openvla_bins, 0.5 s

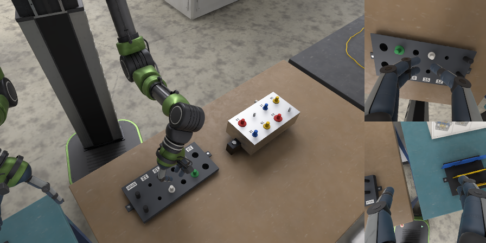R -395 231 702, 20 91 36, -89 32 -33, 126, tips 0 -75 146, 12 74 147, -12 74 147. L -25 171 879, 7 65 76, -75 53 -38, 19, tips 0 19 146, 12 -17 147, -12 -17 146. Base. Camera 896, 0 -62 -79

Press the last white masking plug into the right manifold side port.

128 128 128 128 128 128 255 128 128 128 128 128 128 128 128 128 124 140 135 133 121 131 40 128 128 128 128 128 128 128 128 128 128 128 128
